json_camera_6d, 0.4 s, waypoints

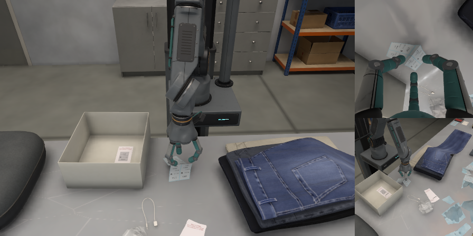R 14 127 858, 0 81 59, 27 56 -78, 44, tips 0 -29 147, 26 15 146, -26 15 146. Camera 664, 0 -81 -58
{"arm": {"position": [0.014, 0.127, 0.858], "rotation": [0.964, -0.158, 0.215, 0.267, 0.564, -0.782], "gripper": 0.044, "thumb": [0.000, -0.029, 0.147], "index": [0.026, 0.015, 0.146], "middle": [-0.026, 0.015, 0.146]}}

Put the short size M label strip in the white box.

{"arm": {"position": [0.014, 0.145, 0.871], "rotation": [0.998, -0.040, 0.055, 0.068, 0.579, -0.813], "gripper": 0.044, "thumb": [0.000, -0.030, 0.147], "index": [0.026, 0.015, 0.146], "middle": [-0.026, 0.015, 0.146]}}
